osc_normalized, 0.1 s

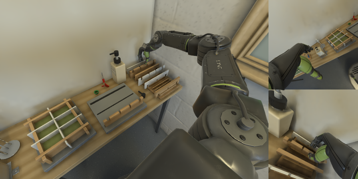R 571 -563 862, 1 1 -100, 100 -5 0, 26, tips 15 26 124, 24 67 126, 6 68 126, -10 40 66, -21 39 60. L 250 259 1176, 0 0 -100, -100 0 0, 96, tips 15 12 123, 21 -106 124, 4 -106 125, -13 -107 122, -28 -104 102. Base. Head -41 47. Camera 81 -53 1338, 51 -45 -73, -66 -75 0

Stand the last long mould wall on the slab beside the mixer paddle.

[0.003, -0.004, -0.045, 0.000, 0.000, 0.000, 0.45, 0.000, 0.000, 0.000, 0.000, 0.000, 0.000, 0.000, 0.000, 0.000, 0.000, 0.000, 0.000, 0.000, 0.000, 0.000, 0.000, 0.000, 0.000, 0.000, 0.000, 0.000, -1.00, 0.000, 0.000, 0.000, 0.000, 0.000, 0.000, 0.000, 0.000, 0.000, 0.000, 0.000, 0.000, 0.000, 0.000, 0.000, 0.000, 0.000, 0.000, 0.000, 0.000]
